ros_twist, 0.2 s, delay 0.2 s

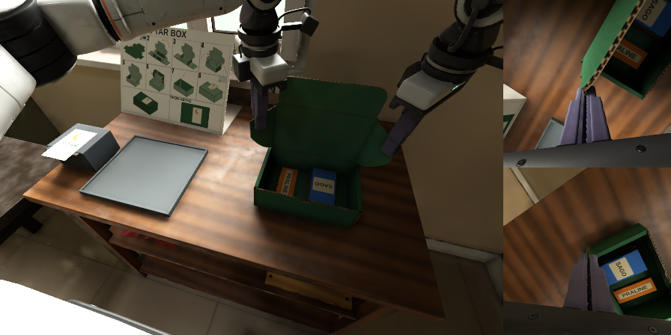R 557 -150 174, 12 0 -99, -78 61 -9, 2. L 559 130 174, 12 1 -99, -77 -63 -9, 2. Base. Head 17 47. Camera 146 23 479, 65 20 -73, 29 -96 0

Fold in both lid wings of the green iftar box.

right_twist: {linear: {x: -0.036, y: 0.028, z: -0.009}, angular: {x: 0.10, y: -0.16, z: -0.66}}
right_gripper: {position: 0.000}
left_twist: {linear: {x: -0.035, y: -0.020, z: -0.008}, angular: {x: -0.08, y: -0.15, z: 0.69}}
left_gripper: {position: 0.000}
cmd_vel: {linear: {x: 0.000, y: 0.000}, angular: {z: 0.00}}
head: {pan: 0.00, tilt: 0.00}
